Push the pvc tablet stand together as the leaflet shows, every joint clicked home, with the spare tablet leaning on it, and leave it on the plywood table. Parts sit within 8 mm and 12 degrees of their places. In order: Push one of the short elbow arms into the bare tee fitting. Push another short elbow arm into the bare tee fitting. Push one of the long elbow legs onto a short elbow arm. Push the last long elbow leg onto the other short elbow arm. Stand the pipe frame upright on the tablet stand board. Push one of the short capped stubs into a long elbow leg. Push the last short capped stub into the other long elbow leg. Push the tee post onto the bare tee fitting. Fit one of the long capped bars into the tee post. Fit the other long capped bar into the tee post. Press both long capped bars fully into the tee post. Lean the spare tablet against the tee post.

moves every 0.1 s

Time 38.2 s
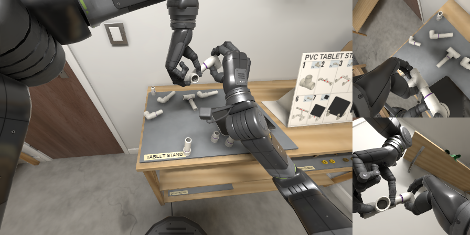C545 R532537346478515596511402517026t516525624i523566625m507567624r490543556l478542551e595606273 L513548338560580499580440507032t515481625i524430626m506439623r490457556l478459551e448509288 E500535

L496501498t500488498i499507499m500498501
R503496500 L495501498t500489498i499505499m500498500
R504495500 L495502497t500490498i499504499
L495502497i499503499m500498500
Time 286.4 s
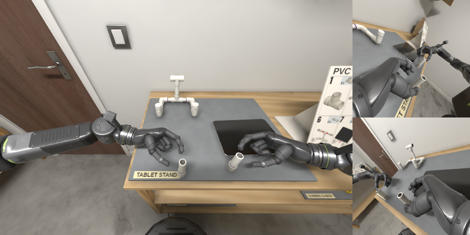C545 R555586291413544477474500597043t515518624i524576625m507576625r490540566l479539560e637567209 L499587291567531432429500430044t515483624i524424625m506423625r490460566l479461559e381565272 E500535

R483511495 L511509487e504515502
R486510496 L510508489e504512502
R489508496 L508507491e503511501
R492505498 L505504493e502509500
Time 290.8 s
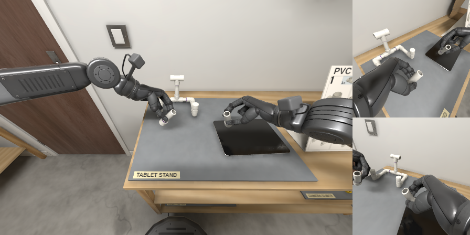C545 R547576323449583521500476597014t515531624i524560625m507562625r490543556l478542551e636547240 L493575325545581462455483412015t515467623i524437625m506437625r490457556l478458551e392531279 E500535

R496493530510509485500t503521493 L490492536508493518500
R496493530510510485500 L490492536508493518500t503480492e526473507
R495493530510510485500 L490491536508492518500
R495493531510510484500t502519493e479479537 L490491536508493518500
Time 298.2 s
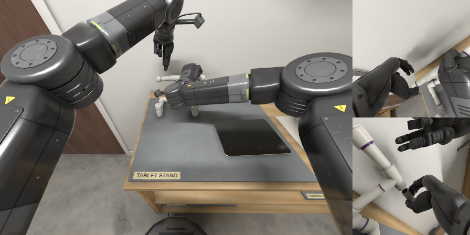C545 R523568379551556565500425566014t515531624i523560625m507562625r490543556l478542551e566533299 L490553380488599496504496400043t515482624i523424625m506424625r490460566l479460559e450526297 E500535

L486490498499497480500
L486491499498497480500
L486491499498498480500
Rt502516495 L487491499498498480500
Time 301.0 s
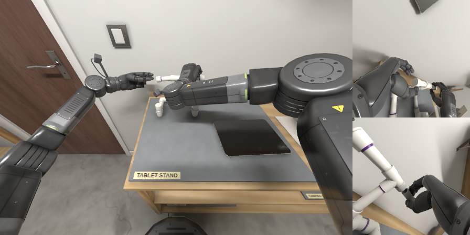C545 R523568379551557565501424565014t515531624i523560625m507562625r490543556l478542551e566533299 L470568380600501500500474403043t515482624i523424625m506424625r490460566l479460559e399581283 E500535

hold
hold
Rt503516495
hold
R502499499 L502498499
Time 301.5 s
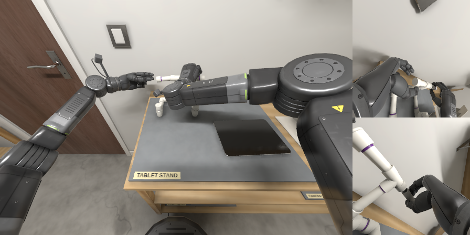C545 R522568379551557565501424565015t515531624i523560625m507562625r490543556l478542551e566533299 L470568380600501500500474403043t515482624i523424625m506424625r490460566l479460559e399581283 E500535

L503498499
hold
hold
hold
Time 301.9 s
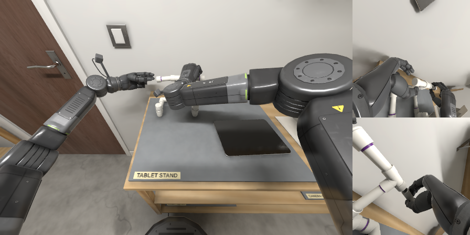C545 R523568380551557565501424565015t516531624i523560625m507562625r490543556l478542551e566533299 L471568380600501500500474403043t515482624i523424625m506424625r490460566l479460559e399581283 E500535

R499498499500500499500
R497498499500500498500
R495499499500501497500
R494499500500501497500
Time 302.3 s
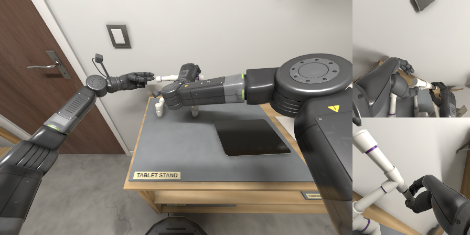C545 R521568380553555564499424565015t516531624i523560625m507562625r490543556l478542551e564533299 L471568380600501500500474403043t515482624i523424625m506424625r490460566l479460559e399581283 E500535

R495499500
R496499499
R496499498
R494499498e490498500
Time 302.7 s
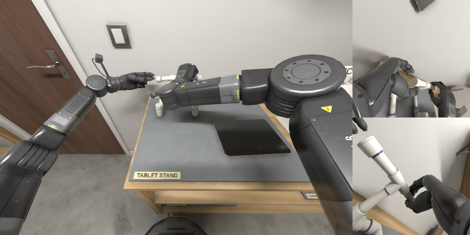C545 R519568380554555564499424566015t516531624i523560625m507562625r490543556l478542551e562534299 L471568380600501500500474403043t515482624i523424625m506424625r490460566l479460559e399581283 E500535

R494498499e490498500
R493498499e492502501
R495499499e494503501
R497499499
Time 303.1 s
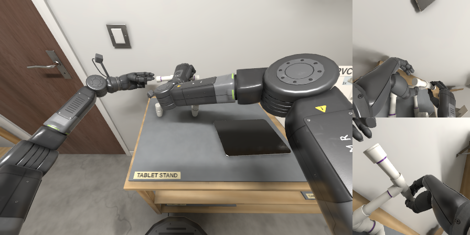C545 R516568380554555564499425566015t516531624i523560625m507562625r490543556l478542551e559533300 L471568380600501500500474403043t515482624i523424625m506424625r490460566l479460559e399581283 E500535

hold
hold
hold
Rt501512496i499494498m499494497
Rt500504499i500498499m500498499
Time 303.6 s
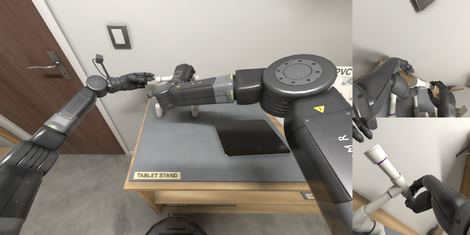C545 R516568380554555564499424565015t516531624i523560625m507562625r490543556l478542551e558534300 L471568380600501500500474403043t515482624i523424625m506424625r490460566l479460559e399581283 E500535

Rt500499500i500501500m500501500
Rt500499500i500501500m500501500
Rt500499500i500502500m500502500
Rt500498500i500502500m500503500
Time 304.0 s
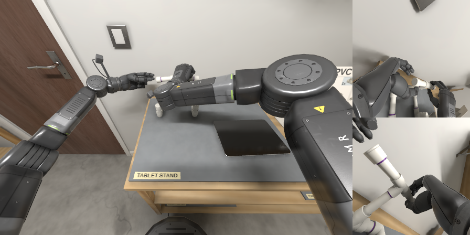C545 R516568380554555564499424565019t515529624i524563625m507564625r490543556l478542551e558534300 L471568380600501500500474403043t515482624i523424625m506424625r490460566l479460559e399581283 E500535

Rt500495500i500507500m500506500r500499502l500499501
Rt500488500i500511500m500511500l500500503
Rt500490500i500511500m500510500r500500505l500499504
Rr500499504l501498506
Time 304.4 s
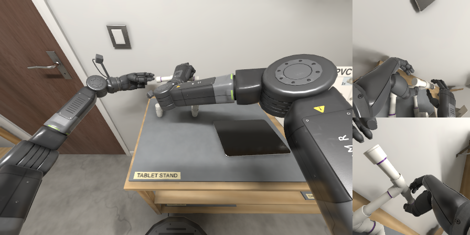C545 R516568380554555564499424565041t515518624i524574625m507575625r490542559l478541555e558534300 L471568380600501500500474403043t515482624i523424625m506424625r490460566l479460559e399581283 E500535

Ri500503500r500499507
Rl501500502
Rr500499503l500500502
R499497497r500500502 L500499499499500500500
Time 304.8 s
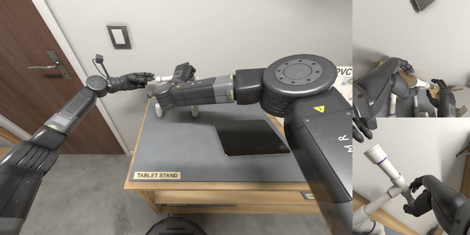C545 R516568380554555564499424565044t515517624i524576625m507576625r490540565l478540558e558534300 L471568380600501500500474403043t515482624i523424625m506424625r490460566l479460559e399581283 E500535

R497495494m499500500r500500501 L500500499
R493491489l501499501 L499500499499500499500
R490488486
R490486486499500502500
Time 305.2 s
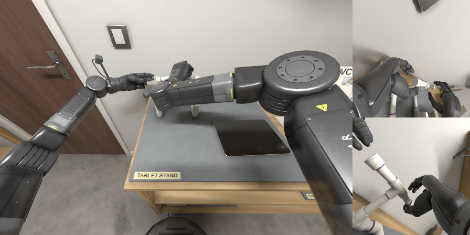C545 R512565376554555564499424566044t515517624i524576625m506576625r490540566l479539560e557532299 L470568380600500500500473404043t515482624i523424625m506424625r490460566l479460559e399581283 E500535

R493485487498501505500 L501499499
R499486492496501509500 L501499499500499500500
R505487497494502513500
R509488500493502516500
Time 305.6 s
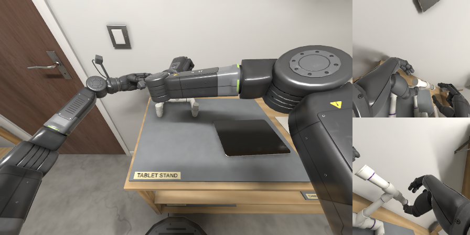C545 R512560373547565560510429570044t515517624i524576625m506576625r490540566l479539560e559530299 L470568381600500501500472404043t515482624i523424625m506424625r490460566l479460559e399581283 E500535

R511489501492502518500e516496498
R512489502491502519500
R512488502491502519500
R511488502492502519500
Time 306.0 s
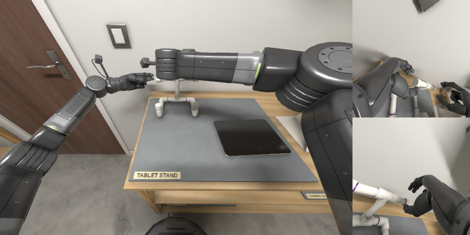C545 R515556374529582549529443577044t515517624i524576625m506576625r490540566l479539560e566528297 L470568380600500501501472404043t515482624i523424625m506424625r490460566l479460559e399581283 E500535

R511490502492502518500
R512490502492502518500
R513490502492502519500
R512490502492502519500
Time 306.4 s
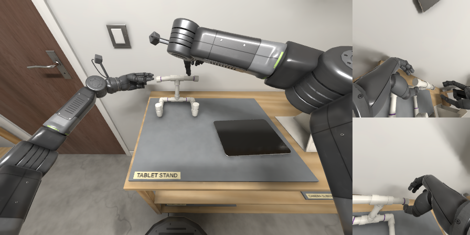C545 R518554375511591540542459581044t515517624i524576625m506576625r490540566l479539560e573529297 L470568380600500501501472404043t515482624i523424625m506424625r490460566l479460559e399581283 E500535

R512490503491502519500e512502498
R512491502491502518500e512500497
R512490502492502519500
R512491502492502518500
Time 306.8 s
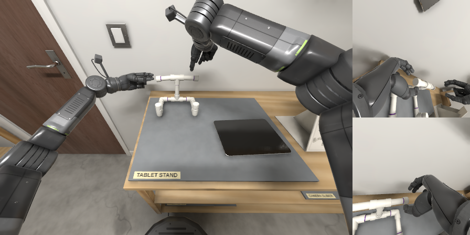C545 R522550376485595528553484583044t515517624i524576625m506576625r490540566l479539560e578530296 L470568380600500501501472404043t515482624i523424625m506424625r490460566l479460559e399581283 E500535

R512490503492502519500
R513493502492502519500
R513496502492502518500
R512500502491502518500
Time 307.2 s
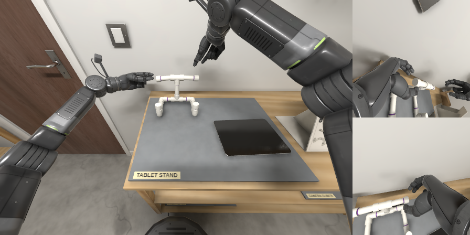C545 R526548377461590518556508582044t515517624i524576625m506576625r490540566l479539560e582532295 L470568380600500501501472404043t515482624i523424625m506424625r490460566l479460559e398581283 E500535

R511505502491502518500
R511509502492502519500 L501499499
R512511502492502519500
R512511502492502518500
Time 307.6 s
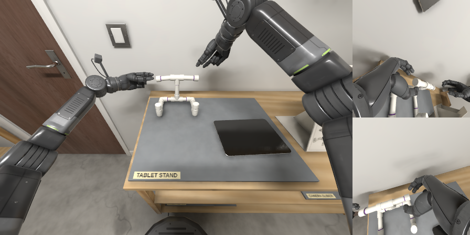C545 R529551377440579509553532579044t515517624i524576625m506576625r490540566l479539560e587538295 L470568380600500501501472404043t515482624i523424625m506424625r490460566l479460559e398581283 E500535

R512512501492502518500
R511512501492502519500e511516498
R511512501491502519500
R511512501491502519500
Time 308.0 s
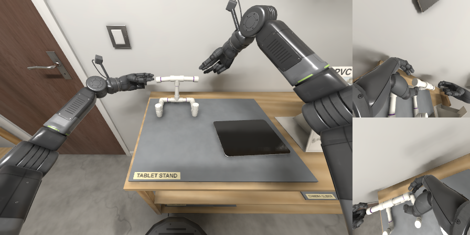C545 R532556379421562503544553572044t515517624i524576625m506576625r490540566l479539560e591546294 L470568381600500501501473404043t515482624i523424625m506424625r490460566l479460559e399582283 E500535

R511514502492502518500
R510513502492502519500
R510512501492502519500
R510512501492502518500
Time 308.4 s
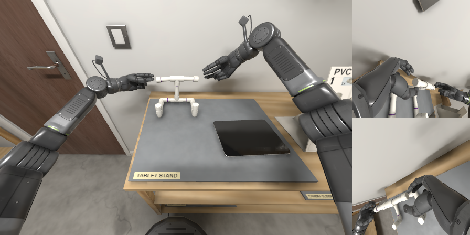C545 R535560379410543500532569565044t515517624i524576625m506576625r490540566l479539560e595554293 L470569381600500501501472404043t515482624i523424625m506424625r490460566l479460559e399582283 E500535

R510513501492502518500
R509513501491502519500
R509513501491502519500
R507512501492502517500
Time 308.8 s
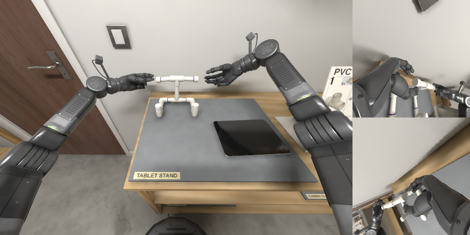C545 R539566380401515499512583554044t515517624i524576625m506576625r490540566l479539560e596562292 L470569381600500501501472404043t515482624i523424625m506424625r490460566l479460559e399582283 E500535

R503512500493501516500
R495508499495501512500
R488505499497501507500
R487501499499500503500
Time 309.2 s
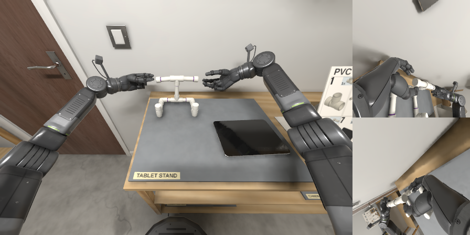C545 R537569381400501500501588548044t515517624i524576625m506576625r490540566l479539560e595568292 L470569381600500501501472404043t515482624i523424625m506424625r490460566l479460559e398582283 E500535

R489499498
R494498499
hold
R500499499
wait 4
R499499498
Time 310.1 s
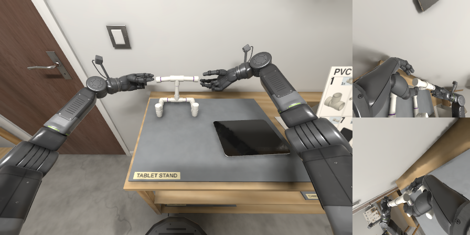C545 R535568381400501499500587548044t515517624i524576625m506576625r490540566l479539560e594568293 L470569381600500501501472404043t515482624i523424625m506424625r490460566l479460559e399582283 E500535

hold
hold
hold
Le499497501
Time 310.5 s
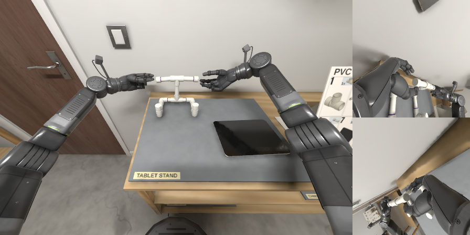C545 R534569381400501499500587548044t515517624i524576625m506576625r490540566l479539560e594569293 L470569381600500501501472404043t515482624i523424625m506424625r490460566l479460559e399582283 E500535

Re501497501 Le496491501
R500498499 L499498499e493485501
Le493482501
Le494482501
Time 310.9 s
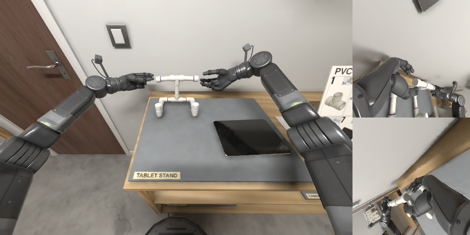C545 R535568381400501499500587549044t515517624i524576625m506576625r490540566l479539560e595567292 L470568380600500501500473404043t515482624i523424625m506424625r490460566l479460559e396576283 E500535

Le496483501
Le496483501
hold
hold
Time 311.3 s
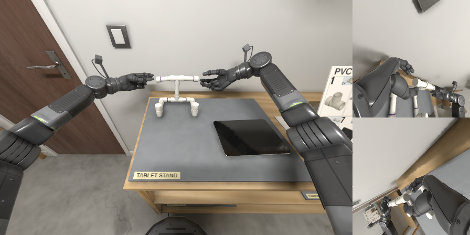C545 R534568381400501499500587548044t515517624i524576625m506576625r490540566l479539560e595567292 L470568380600500501501473404043t515482624i523424625m506424625r490460566l479460559e394570283 E500535

hold
R497500498500501501500 L503500498500500499500
R493501498500501502500 L507502498
R489503499500500502500 L513504499499501498500
R486503499500500502500 L516503499499501497500
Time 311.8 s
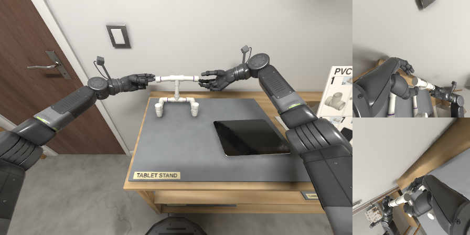C545 R532569381400499500499587548044t515517624i524576625m506576625r490540566l479539560e594569292 L472569380600498500500472404043t515482624i523424625m506424625r490460566l479460559e395571284 E500535

R485502499 L515501499
R487500499500500501500 L513499499
R490498498 L510498498
R493499498 L508498498
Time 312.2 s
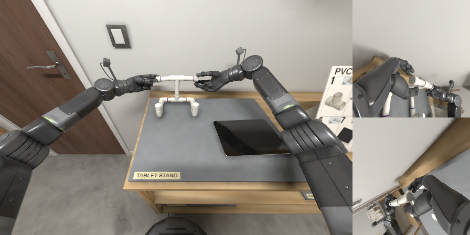C545 R527570381400497500497588548044t515517624i524576625m506576625r490540566l479539560e592570293 L478570380600496500499471404043t515482624i523424625m506424625r490460566l479460559e397572285 E500535

hold
L502499499
hold
Rt500506500i500494500m500495500 Lt500495500i500505500m500505500
Rt500511500i500489500m500489500 Lt500489500i500510500m500511500
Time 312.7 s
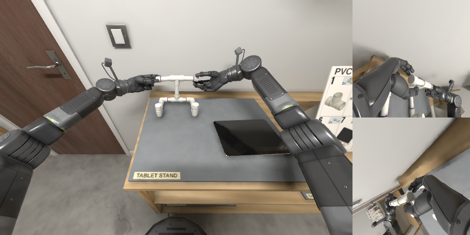C545 R526570381400497500497588548041t515518624i524575625m506575625r490540566l479539560e592570293 L479570380600496500499471404041t516481624i523425625m506425625r490460566l479460559e397572285 E500535

Rt500512500i500488500m500488500 Lt499489500i500511500m500511500
Rt500510500i500495500m500493500 Lt500490500i500510500
Rt499500500i500495500m500495500 Lt500498500i500504500m500504500
Rt500508497i499495498m500497498r500500499l500500499 Lt500501500i500499500m500501500
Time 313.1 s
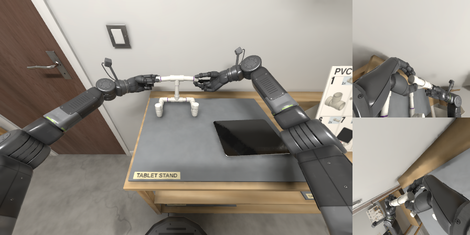C545 R526570381400497500497588548023t515527625i524565626m506564626r490540566l479539560e592570293 L479570380600496500499471404022t515472625i524436625m506435625r490460566l479460559e397572285 E500535

Rt502519493i498490496m500492496r500500497l500500497 Lt501489497i499504499m500506498r500500499l500500499
Rt503527490i498488496m500490495l501500497 Lt502475491i499511496m499511495r500500497l500500497
Rt503526490i498487496m500489495r500500497 Lt503473490i498513496m499513494
Rt503526490i498486495m499488494r500500497l501501497 Lt502475491r500500497l501500498
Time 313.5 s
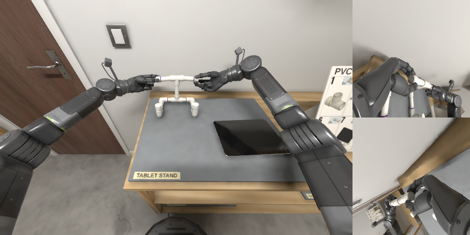C545 R526570381400497500497588548019t515530623i523564625m506564624r490540563l479539557e592570293 L479570380600496500499471404019t515470624i524437625m506436625r490460564l479460557e397572285 E500535

Rt503526490i498485495m499487495 Lt502475490i498513495m500514494r500500497l501499498
Rr500500497l500500498 Ll501499498
R500498499i498486495m500488495r500501497l500500498 L500498499t502475491i498513496r500500497l500500498
R500497499500500499500 L500497499500500501500t502476491i498512496l500500498
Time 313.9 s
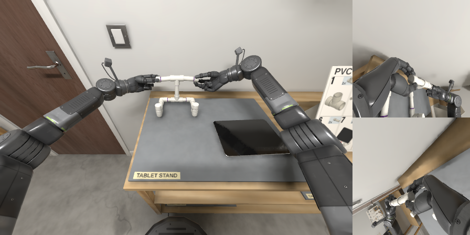C545 R526570381400497500497588548018t515530623i524564625m505563625r490540559l479539554e592570293 L479570380600496500499471404018t515470624i524437625m506436625r490460560l479460554e397572285 E500535

R500495499500500498500t503523491i498487495m500489495r500501497l500501498 L500496499r500499497l500500498
R499494498500500498500t503522492i498488496m500490496 L500495498501500502500
R499494498500500498500r500501498 L500495498501500502500t502477492m500513495l500499498
R498496498l500501499 L501495499500500502500i499511496r499499498
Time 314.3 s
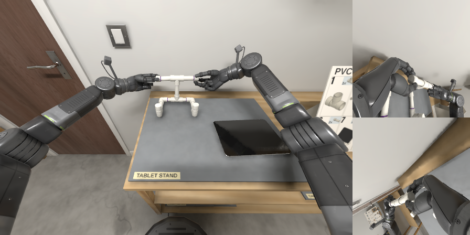C545 R526568381400500500500588548018t515530623i524563625m505563624r490541557l478540552e592569293 L479569380600498500499472404018t515470624i523437625m506436625r490459558l479459552e397571285 E500535

Rr499501499
Lt501478492i498511497m499512495r500499499
Li498510497r500498499
Rt502521493r500501500 Lt501479493
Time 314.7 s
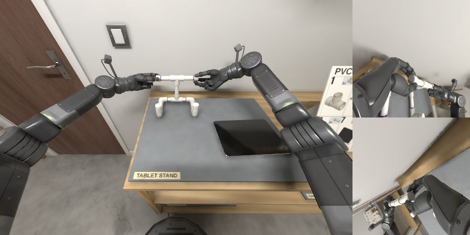C545 R525568381400501500500588548018t515530623i524564625m505563624r490542556l478541551e592568294 L479568380600499500500472404018t515470624i524437625m506436625r490458556l478459551e397570285 E500535

hold
L500498498
R498499498 L500498497
R496499497 L501497496
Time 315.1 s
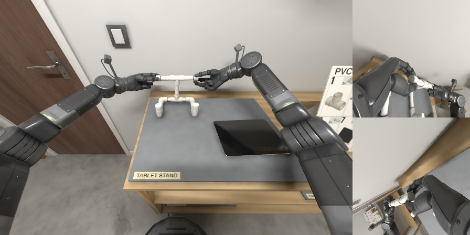C545 R525568380400500500500588548019t515529624i524563625m505563624r490543556l478541551e592568294 L479568380600499500500472404018t515470624i524437625m506436625r490457556l478459551e397570285 E500535

R494499497 L504497496
R493499498 L507498497
R491499499 L509499498
R489498498 L511499498
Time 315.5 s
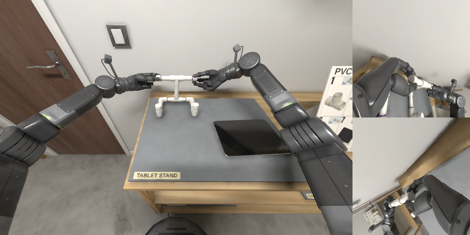C545 R524568380400501500501588548019t515529624i524563625m505563624r490543556l478541551e591569294 L479568380600499500500472404018t515470624i524438625m506436624r490457556l478459551e396569285 E500535

R488498498t503522492 L513499498
R487498497t503523492i498488496 L514498497t502477492
Rt503524491i498487496 L514499496
Rt503525491m500489496 L513499496
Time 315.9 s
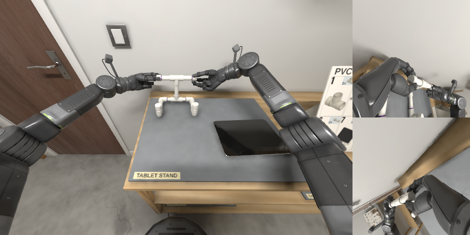C545 R523568381400501501501588548018t515530623i524563625m505562624r490543556l478541551e591569294 L480568380600499501501472404018t515470624i524438625m506437624r490457556l478459551e397569286 E500535

R492498497 L509499495t503476491i498511496m500512496
R496498497 L505499495
R499498497 L502499496
R502498497 L499499497
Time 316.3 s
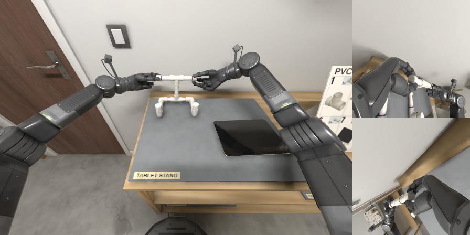C545 R524568380400500500500588548018t515530623i524564625m505563624r490543556l478541551e591569294 L479568380600499500500472404018t515470624i524438625m506436624r490457556l478459551e396569285 E500535

R503498498 L498499498
R504498499t502523492i498488496m501490496 L497499498
R504498499t502522492
Rt502521492 L497499499
Lt502477492i498510497
Rt502520493i497489496m499490495 L497499499
hold
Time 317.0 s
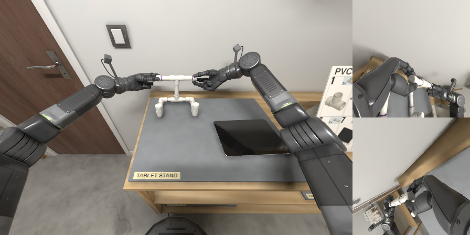C545 R524568380400500500500588548019t516530624i524564625m506563625r490543556l478541551e591569294 L479568379600499500499472404018t515470624i524438625m506436625r490457556l478459551e396570285 E500535

Rm500491496
Lt502479493i499510497m500511496
R503499499t502522492i498488496m500490495 Li499509497
R501499499m500489495 L499499499
R500499499 L500499499t502480493m499511496
Li498508497
Rt501512497i499494498m500494498 L500498499t501490497i499504499m500505498
Rt499500500i499500500m499500500 Lt500500501i501500500m501500500
Rt500499500i500501500m500501500 Lt500501500i500499500m501499500
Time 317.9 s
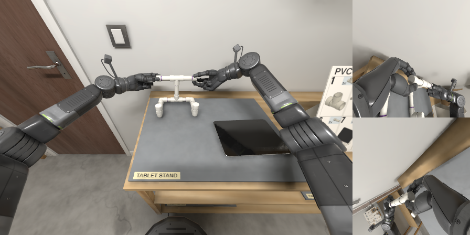C545 R524568380400500500500588548020t515529624i524565625m506564625r490543556l478541551e591569294 L479568379600499500500472404020t515472624i524437625m507436625r490457556l478459551e396570285 E500535

Rt500499500i500502500m500502500 Lt500501500i500498500m500498500
Rt500498500i500502500m500502500 Lt500501499i500498500m500498500
Rt500498500i500502500m500502500 Lt500502500i500497500m500497500
Rt500492500i500509500m500509500r500499502l500499501 Lt500507500i500491500m500492500r500502504l500500502
Rt500491500i500510500m501510500r500498506l501498505 Lt500509500i500489500m500491500l500501503
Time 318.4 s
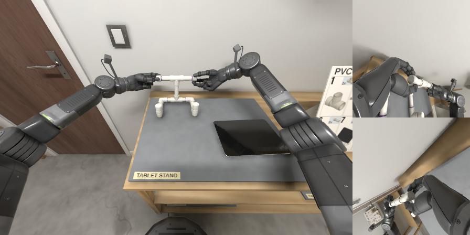C545 R524568380400500500500588548029t515525624i524570625m505569625r490543557l478541551e591569294 L479568379600499500500472404029t515476624i524432625m507431625r490457556l478459551e396570285 E500535

R500499499i500506500m501507500r500499505 Lr500502507l501502506
Lr500500504
Rr500500502l500500502 Li499499500m499499500r500500504l500500503
Rr500500502 Ll500500502
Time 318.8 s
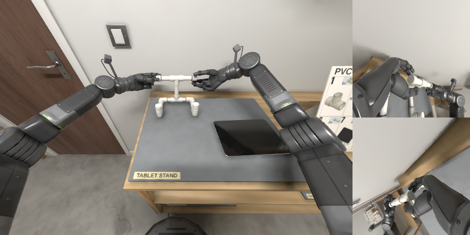C545 R524568380400500500500588548043t515518624i524576625m506576625r490541562l478539557e591569294 L479568379600499500500472404044t515482624i524424625m506424625r490459564l479460557e396570285 E500535

R501499499r500500502l500500502 L499499499r500500502l500500502
R504499499r500500502 L496499499
R509499498l500500502 L491499499r500501501
R516498498 L485498499r500501501
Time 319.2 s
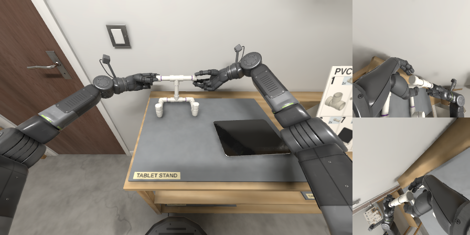C545 R526568380400500500500588548043t515518624i524576625m506576625r490541565l478539559e592569293 L477568379600499500499471404044t515483624i523424625m506424625r490459565l479461559e396570285 E500535

R520498499r500499501l501500501 L480498499
R521498499 L478498498
R518499499r500499501 L482499498
R513499499 L487499499
